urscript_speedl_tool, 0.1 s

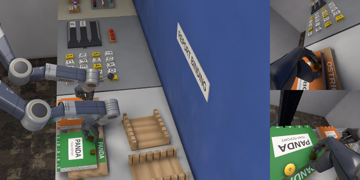R -194 1203 1333, 0 100 0, -75 0 67, 29, tips 15 25 124, 24 68 126, 6 69 126, -10 40 66, -21 39 60. L -231 1202 1590, 0 100 -1, 47 0 -88, 29, tips 15 -24 125, 24 -68 125, 6 -68 125, -10 -40 66, -22 -39 59. Base. Camera 2135, 0 58 81, 100 0 0

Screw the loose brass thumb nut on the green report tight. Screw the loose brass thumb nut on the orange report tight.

speedl(in_tool([-0.003, -0.006, 0.003, 0.04, 0.02, 0.03]), a=5) # right
rq_move(181) # right
set_thumb([-0.001, 0.026, 0.000]) # right
set_index([0.000, -0.030, 0.000]) # right
set_middle([0.002, -0.027, 0.000]) # right
set_ring([0.000, 0.000, 0.000]) # right
set_little([0.000, 0.000, 0.000]) # right
speedl(in_tool([0.008, 0.002, 0.005, 0.01, 0.02, 0.04]), a=5) # left
rq_move(182) # left
set_thumb([0.000, -0.030, 0.000]) # left
set_index([0.000, 0.020, 0.000]) # left
set_middle([0.005, 0.021, 0.008]) # left
set_ring([0.000, 0.000, 0.000]) # left
set_little([0.000, 0.000, 0.000]) # left
set_base([0.000, 0.000, 0.00])
